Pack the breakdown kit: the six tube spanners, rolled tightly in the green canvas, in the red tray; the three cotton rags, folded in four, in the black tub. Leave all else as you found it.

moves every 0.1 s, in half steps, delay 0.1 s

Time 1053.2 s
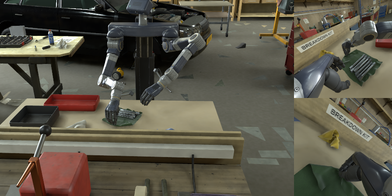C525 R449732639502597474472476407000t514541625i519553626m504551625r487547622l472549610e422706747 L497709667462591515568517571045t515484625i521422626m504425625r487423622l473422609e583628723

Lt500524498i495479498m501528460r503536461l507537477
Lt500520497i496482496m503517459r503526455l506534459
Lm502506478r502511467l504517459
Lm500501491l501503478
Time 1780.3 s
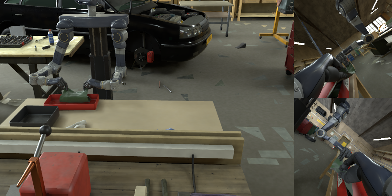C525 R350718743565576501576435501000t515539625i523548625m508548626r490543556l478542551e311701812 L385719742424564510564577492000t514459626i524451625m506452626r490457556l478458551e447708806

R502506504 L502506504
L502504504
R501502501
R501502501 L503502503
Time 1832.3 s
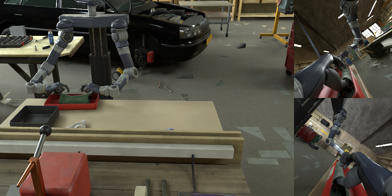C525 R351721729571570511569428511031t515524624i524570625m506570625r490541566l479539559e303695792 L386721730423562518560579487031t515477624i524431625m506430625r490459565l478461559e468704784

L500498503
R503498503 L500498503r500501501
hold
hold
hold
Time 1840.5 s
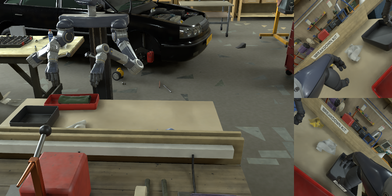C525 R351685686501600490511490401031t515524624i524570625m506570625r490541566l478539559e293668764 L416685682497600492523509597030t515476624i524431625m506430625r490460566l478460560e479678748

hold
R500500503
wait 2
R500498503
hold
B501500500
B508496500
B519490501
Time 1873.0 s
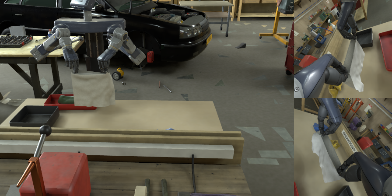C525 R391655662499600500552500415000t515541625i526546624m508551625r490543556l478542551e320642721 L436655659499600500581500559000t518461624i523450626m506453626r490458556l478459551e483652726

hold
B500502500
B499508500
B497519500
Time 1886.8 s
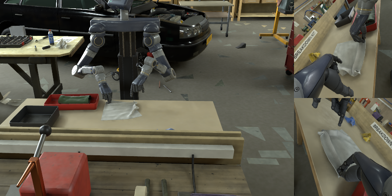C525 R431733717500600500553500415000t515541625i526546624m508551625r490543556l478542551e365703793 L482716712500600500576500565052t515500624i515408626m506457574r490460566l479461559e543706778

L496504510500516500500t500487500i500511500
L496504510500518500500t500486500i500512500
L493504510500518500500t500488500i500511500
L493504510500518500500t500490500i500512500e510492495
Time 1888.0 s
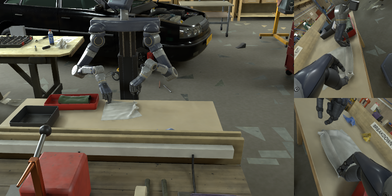C525 R431733717500600500553500415000t515541625i526546624m508551625r490543556l478542551e365703793 L479719718500600500595500532008t515471623i516438624m506456573r490460565l478461559e546704776

L495504512500518500500
L496504510500516500500t500504501i499494501m500500501
L495504509500514500500
L496504507500510500500
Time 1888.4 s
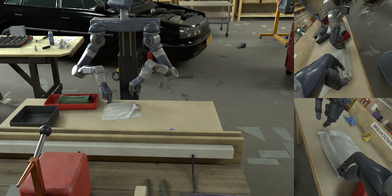C525 R431733717500600500553500415000t515541625i526546624m508551625r490543556l478542551e365703793 L478720719500600500598500520013t515473624i515434625m506456574r490460566l478461559e546703775

L497502506500508500500
hold
hold
hold
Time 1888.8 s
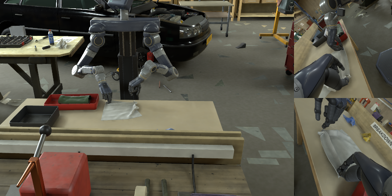C525 R431733717500600500553500415000t515541625i526546624m508551625r490543556l478542551e365703793 L477720720500600500599500515014t515474624i515433625m506456574r490460566l478461559e547703774

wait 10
L500504503
L500510503
L500516503
L499518501
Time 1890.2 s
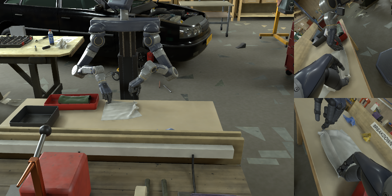C525 R431733717500600500553500415000t515541625i526546624m508551625r490543556l478542551e365703793 L477722720500600500599500515014t515474624i515433625m506456574r490460566l478461559e546704776

L499518501
L500518503
L500520503
L500520503
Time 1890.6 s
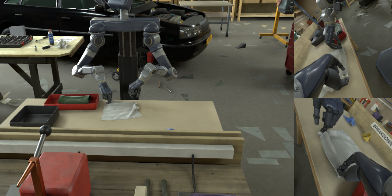C525 R431733717500600500553500415000t515541625i526546624m508551625r490543556l478542551e365703793 L477726720500600500599500515014t515474624i515433625m506456574r490460566l478461559e544705778

L500518503e502500504
L501516501e503500503
L501512501
L500508503
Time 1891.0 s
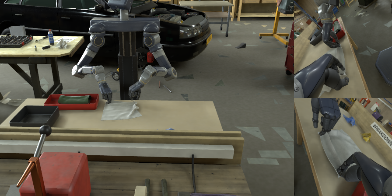C525 R431733717500600500553500415000t515541625i526546624m508551625r490543556l478542551e365703793 L477730720500600500599500515014t515474624i515433625m506456574r490460566l478461559e544706780

hold
hold
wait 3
L500502500501500499500
L501504499
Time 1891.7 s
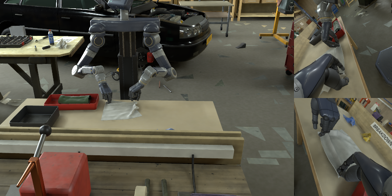C525 R431733717500600500553500415000t515541625i526546624m508551625r490543556l478542551e365703793 L477731720500600500599500515014t515474624i515433625m506456574r490460566l478461559e544706780

L501504499
hold
hold
hold
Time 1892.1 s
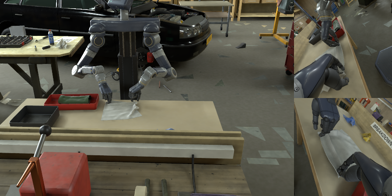C525 R431733717500600500553500415000t515541625i526546624m508551625r490543556l478542551e365703793 L477732720500600500599500515014t515474624i515433625m506456574r490460566l478461559e544706780

Lt500495500i500504500
hold
Lt500495500i500504500
Lt500496500i501504500
Lt500496500i501504500
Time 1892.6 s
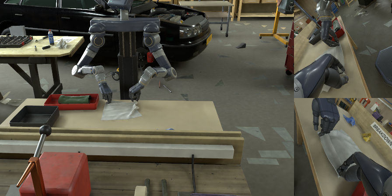C525 R431733717500600500553500415000t515541625i526546624m508551625r490543556l478542551e365703793 L477732720500600500599500515006t515468624i515438625m506457574r490460566l478461559e544706780

Lt500496500i501504500
Lt500496500i500504500
Lt500496500i500504500
Lt500496500i500504500
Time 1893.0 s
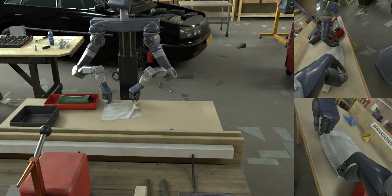C525 R431733717500600500553500415000t515541625i526546624m508551625r490543556l478542551e365703793 L477732720500600500599500515000t515463624i516443625m506457574r490460566l478461559e544706780

Lt499496500i500505500
Lt500496500i501505500
Lt500496500i501505499
Lt500494500i501506499
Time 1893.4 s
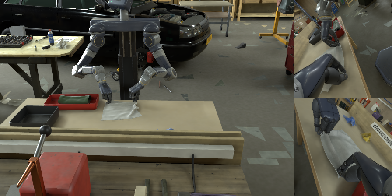C525 R431733717500600500553500415000t515541625i526546624m508551625r490543556l478542551e365703793 L477732720500600500599500515000t515461625i517446626m506457574r490460566l478461559e544706780

Lt500493499i501506498
Lt500492499
Lt501492497i501507498
Lt502482493i502516494m500500498r500500498l501500498
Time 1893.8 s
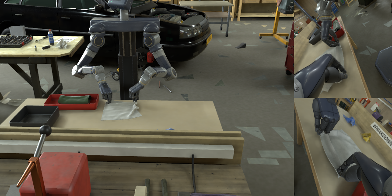C525 R431733717500600500553500415000t515541625i526546624m508551625r490543556l478542551e365703793 L477732720500600500599500515000t514459626i517446626m506457574r490460566l478461559e544706780

Lt504472488i505527488m500500497r500500497
Lt504471488i506528486m500500497r500500497l501500497
Lm500500497r500500497
Lm500500497r500500497l501500498
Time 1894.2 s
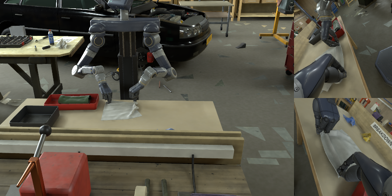C525 R431733717500600500553500415000t515541625i526546624m508551625r490543556l478542551e365703793 L477732720500600500599500515000t512456625i517449626m506456571r490460563l479461556e544706780

Lm500500497r500500497l500500498
Lt506472488m500500497r500500497l500500498
Lm500500497r500500497l500500498
Lm500500497r500499497l500499498
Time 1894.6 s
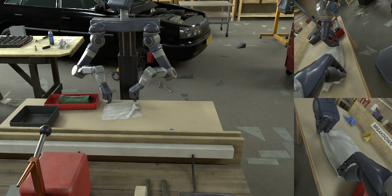C525 R431733717500600500553500415000t515541625i526546624m508551625r490543556l478542551e365703793 L477732720500600500599500515000t511456625i517449626m506456567r490460559l479461554e544706780

Lm500500497l500499498
Lm500500497
Lm500499498r499499499l500499499
Lm500499498
Lr500499499l500499499
Lr500498499
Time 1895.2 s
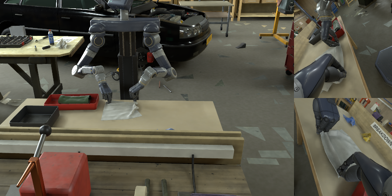C525 R431733717500600500553500415000t515541625i526546624m508551625r490543556l478542551e365703793 L477732720500600500599500515000t511456625i517449626m506455563r490457556l478458551e544706780

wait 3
L501496501
L504494501499498499500
L507490501499496499500
L509490502499494501500
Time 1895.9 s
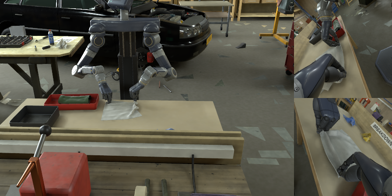C525 R431733717500600500553500415000t515541625i526546624m508551625r490543556l478542551e365703793 L478731720501600500599499516000t511456625i517449626m506455563r490457556l478458551e544706780

L509490502499494501500
L509492502500494500500
L510492501500492500500
L511494500500490500500
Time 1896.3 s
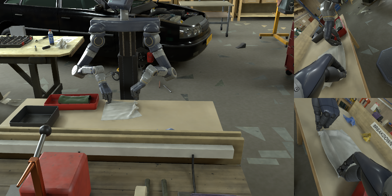C525 R431733717500600500553500415000t515541625i526546624m508551625r490543556l478542551e365703793 L480729720500600499598500522000t511456625i517449626m506455563r490457556l478458551e544707782

L511496500500490500500t503502499i501500500m500501502r500500501l501500501
L513498498500490500500m500501505r500502505l501501504
L513498498500490500500t503499498i501502499m500501507r500502506l501502506
L511498500500490500500t502495498i501505498
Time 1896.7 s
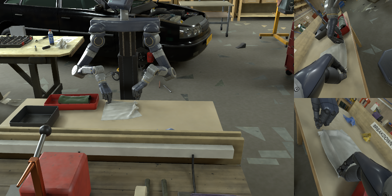C525 R431733717500600500553500415000t515541625i526546624m508551625r490543556l478542551e365703793 L483729719500600500596500529000t513459624i517448626m506456568r490459560l479460555e543707785

L511498500500490500500m500500502l500500501
L511498500500490500500m500500499r500500499
L508498500500492500500
L504498501l500500499
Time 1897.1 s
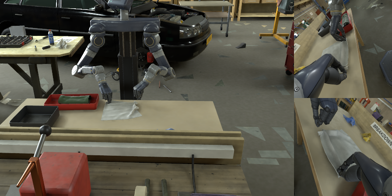C525 R431733717500600500553500415000t515541625i526546624m508551625r490543556l478542551e365703793 L485728718500600500593500536000t513459624i518448625m506456569r490459561l479460556e542708787

hold
L501498501t501496498i500504499
hold
hold
hold
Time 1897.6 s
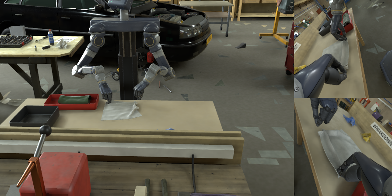C525 R431733717500600500553500415000t515541625i526546624m508551625r490543556l478542551e365703793 L485728718500600500593500536000t513459624i518448626m506456569r490459561l478460555e543708787

L496498504i501503499
L492494506500504500500
L486490506500506500500
L485490505500506500500
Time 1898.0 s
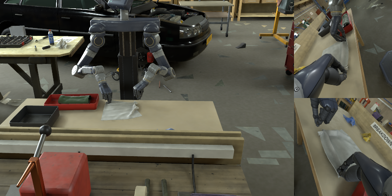C525 R431733717500600500553500415000t515541625i526546624m508551625r490543556l478542551e365703793 L484727719500600500594500534000t513459623i518448626m506456569r490459561l478460555e543708786

L483490506500508500500
L483492506500510500500
L482496505500510500500
L482502502500508500500t501496499
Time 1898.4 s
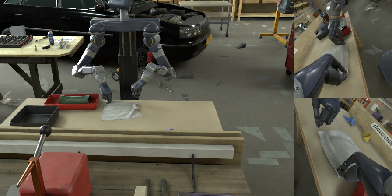C525 R431733717500600500553500415000t515541625i526546624m508551625r490543556l478542551e365703793 L480726720501600500596499528000t513459623i518448626m506456569r490459561l478460555e544707782

L482504502499508501500
L482508502499510501500
L486512503500508500500
L493516502500504500500
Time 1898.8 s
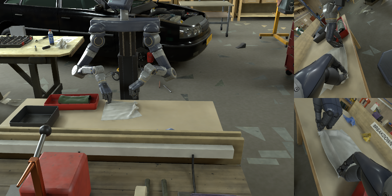C525 R431733717500600500553500415000t515541625i526546624m508551625r490543556l478542551e365703793 L476728720500600500598500521000t513459624i518448626m506456569r490459561l478460555e543706779

L496518502500502500500
L499518501
L501516501
L501516501t502489498i501508497
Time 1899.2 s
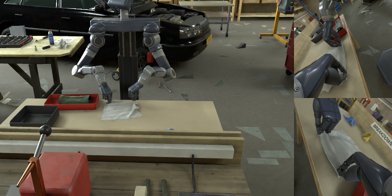C525 R431733717500600500553500415000t515541625i526546624m508551625r490543556l478542551e365703793 L476732720500600500598500520000t513459624i518448626m506456569r490459561l478460555e542707781

L501512501t503480494i503518492m500500499
L501508501t504471488i504526486m500500497r500499498l500499498
Li506526487r500499497
Lm500500497l501499498
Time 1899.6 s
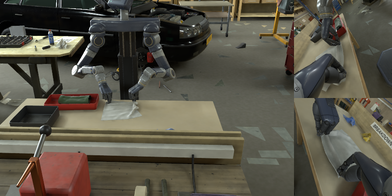C525 R431733717500600500553500415000t515541625i526546624m508551625r490543556l478542551e365703793 L476734720500600500598500521000t509455623i517450625m506456566r490458559l478459553e542708782

Lt508474489m500500497r500499498l500499498
Lm500499498r500499498
Lt509474489i505526487m500499498
Ll500500499
hold
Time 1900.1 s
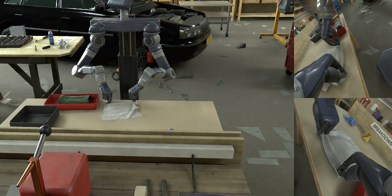C525 R431733717500600500553500415000t515541625i526546624m508551625r490543556l478542551e365703793 L476734720500600500598500521000t509455624i517451625m506455563r490457557l478458552e542708782

L500500503t510475489r499499499
L500502503i503516490
L500506503
L501506501t509478491i503515491
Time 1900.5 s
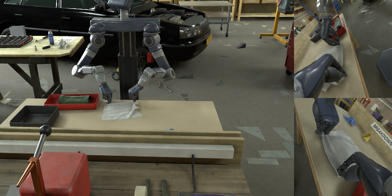C525 R431733717500600500553500415000t515541625i526546624m508551625r490543556l478542551e365703793 L476734720500600500598500521000t508449622i519461621m506454563r490457556l478458551e541708783

L500506500t509479491
L500506500i503514492
L501506501t509478491i503515491
hold
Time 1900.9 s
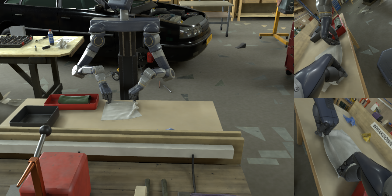C525 R431733717500600500553500415000t515541625i526546624m508551625r490543556l478542551e365703793 L476735720500600500598500521000t508449622i519461621m506453563r489457556l478458551e541708783

R500500500
Lt510478490
L501506501
hold
hold
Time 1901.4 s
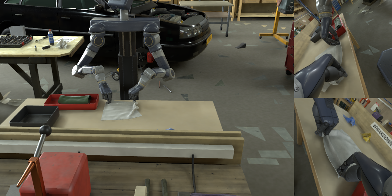C525 R431733717500600500553500415000t515541625i526546624m508551625r490543556l478542551e365703793 L476735720500600499598500521000t508449622i519461621m506453563r489457556l478458551e541708783

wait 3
L501506501
L504506501
L510506501
L513506501i503516490
L516504501
